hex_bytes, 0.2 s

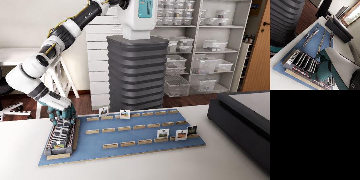R -272 398 601, 0 100 1, 98 -1 20, 32, tips 15 14 124, 15 78 126, 7 44 69, -10 41 61, -22 40 55. Base. Camera 460, 1 39 92, 100 -2 0

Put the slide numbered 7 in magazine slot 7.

82589374D7FF80380DA1580080080080080D8008007FF81A7FC8038107FB801816800800800
